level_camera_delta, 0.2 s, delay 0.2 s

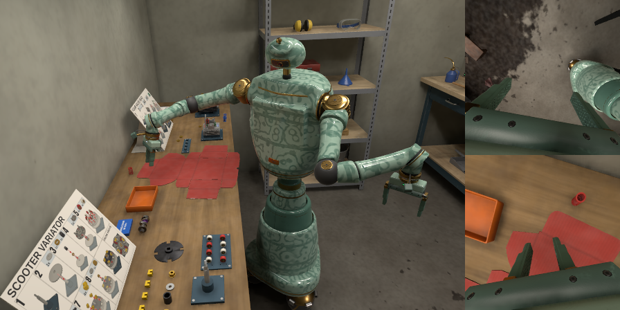R -437 747 1407, -21 97 -15, -55 1 83, 38. L 597 749 986, 0 100 0, -76 0 66, 110. Base. Camera 832, -2 46 89, 100 4 0

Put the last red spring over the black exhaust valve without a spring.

R470500512 L500500500 B500500500
